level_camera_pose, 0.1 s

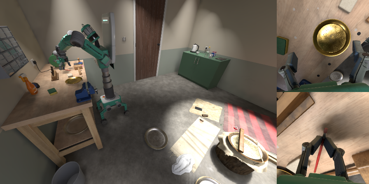R -1096 572 1404, -2 100 -5, 24 5 97, 8. L -847 445 1126, -21 98 4, 23 0 97, 116. Base. Camera 1515, 1 57 82, 100 -1 0
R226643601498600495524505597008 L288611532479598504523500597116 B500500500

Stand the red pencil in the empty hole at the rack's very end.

R225636600492597476506524597000
